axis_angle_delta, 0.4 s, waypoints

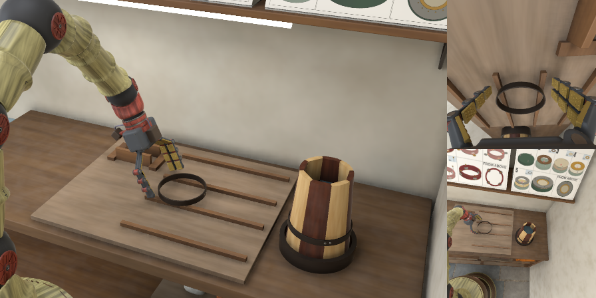R 587 196 36, 15 -38 -91, 93 37 0, 132. Base. Camera -134 -713 839, 62 59 -52, 70 -72 1

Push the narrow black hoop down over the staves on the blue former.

position: 1.6 -5.3 -1.0; rotation: 0.11 -0.99 0.01 0.4
base: 0.0 0.0 0.0
